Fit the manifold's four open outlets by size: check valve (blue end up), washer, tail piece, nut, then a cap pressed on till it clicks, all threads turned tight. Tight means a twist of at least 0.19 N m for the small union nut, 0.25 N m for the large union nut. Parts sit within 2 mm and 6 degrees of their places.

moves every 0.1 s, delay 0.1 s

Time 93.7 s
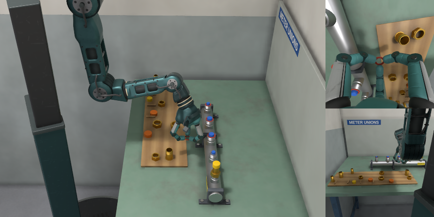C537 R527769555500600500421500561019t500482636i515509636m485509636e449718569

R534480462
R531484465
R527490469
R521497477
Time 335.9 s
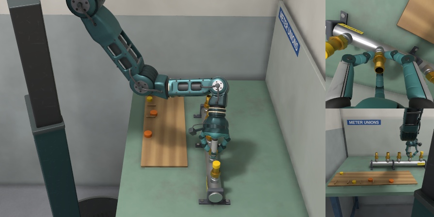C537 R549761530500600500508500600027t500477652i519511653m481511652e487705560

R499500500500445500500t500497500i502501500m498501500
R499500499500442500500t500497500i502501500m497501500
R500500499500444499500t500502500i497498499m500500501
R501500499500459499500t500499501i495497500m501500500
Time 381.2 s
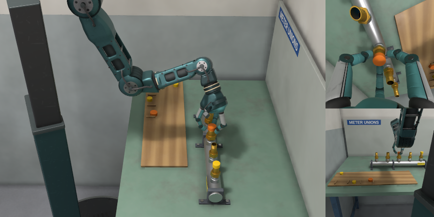C537 R549753554500600500440500580039t500472652i524514653m476514653e475712569

R499479507500499500500
R496474515500497500500t500502500i498499500m502499500
R492479530500493500500t500506498i492495497m508495497
R488488544500489500500t500502500i498499500m501499500
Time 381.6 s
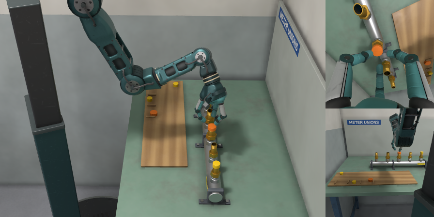C537 R548744559500600500437500578037t500473652i524514653m477513652e476711570

R486497552500486500500
R487502554500485500500t500498501
R487507553500485501500
R487508553500484501500
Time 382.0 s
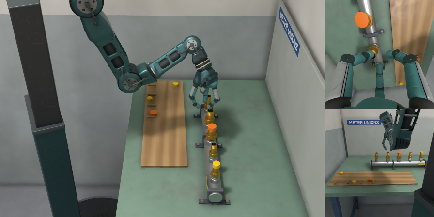C537 R543743580501600499423501564034t500475652i522513653m478513652e471713576

R487510552501483501500
R487511552501482500500
R487512552501482500500
R487513552501482500500
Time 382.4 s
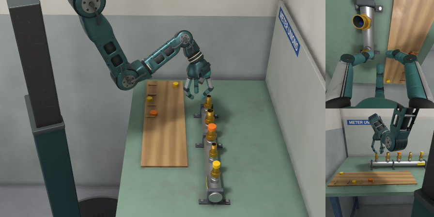C537 R537747602500600499410500543034t500474652i522513653m478513652e467714581

R487514552501482500500
R487514552501482500500
R487514551501482500500
R488515551501483500500
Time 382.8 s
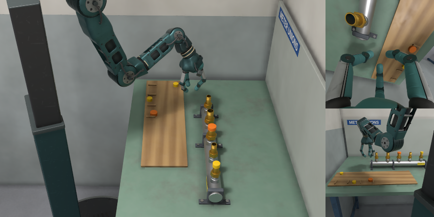C537 R532753624500600499402500518034t500474652i522513653m478513652e465714587

R487516551500483500500
R487517551500483500500
R487518551501484500500
R488518550501485500500
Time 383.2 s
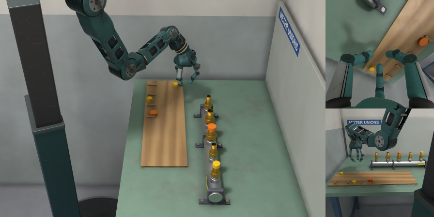C537 R526760645500600499400500493034t500474652i522513653m478513652e465712594

R488519549501486500500
R488520547501487500500
R489520542501491500500
R491519535501495500500
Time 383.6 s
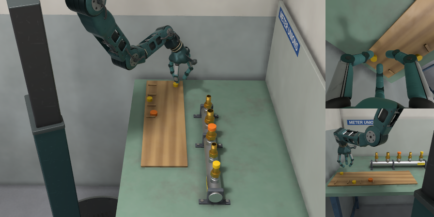C537 R521767663500600499403500476034t500474652i522513653m478513652e467707605

R494517524501498500500
R496515515
R499511507
R500506503
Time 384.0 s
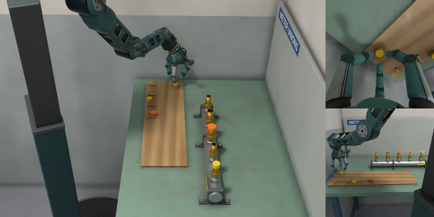C537 R518775674499600499404499471034t500474652i522513653m478513652e469701614

R500503500
hold
hold
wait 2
R500504499
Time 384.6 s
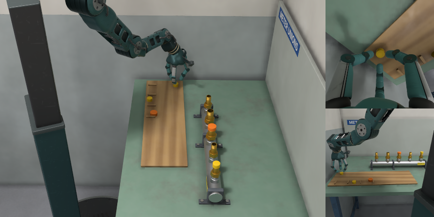C537 R518776675500600500404500471034t500474652i522513653m478513652e469700615

R500508499
R500512499
R500513499
R500511499
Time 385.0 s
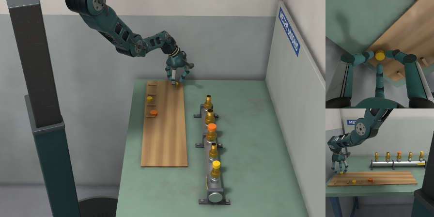C537 R518780674500600500404500471034t500474652i522513653m478513652e470699616

R500507499
R500503500
hold
hold
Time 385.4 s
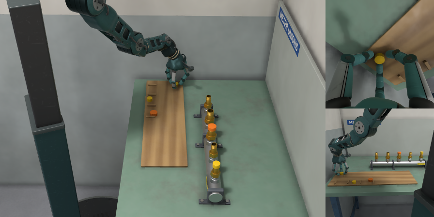C537 R518783674500600500404500471034t500474652i522513653m478513652e471698618

R500500500t500502500i497498500m502499500
Rt500505500i495497500m504497500
hold
Rt500505500i495497500m504497500
Rt500505500i495497500m504497500
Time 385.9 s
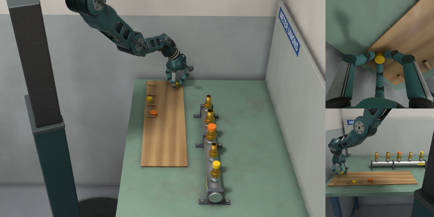C537 R518783674500600500404500471026t500478652i518511653m481511653e471698618

Rt500505500i495497500m505497500
Rt500504498i493496497m507496497
Rt500513493i482490489m518490489
Rt500521488i473484480m527485481
